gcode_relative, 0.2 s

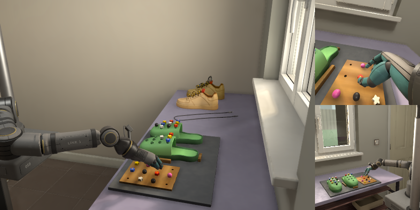R 661 55 67, 15 56 -81, 96 -26 -1, 22, tips 13 16 104, 13 63 105, 6 37 62. Base. Camera 918 -798 617, -26 91 -33, 96 27 -1

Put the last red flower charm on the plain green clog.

G91 G1 X0.7 Y-3.8 Z-5.9 A0.3 B-0.3 C2.3 S22.1
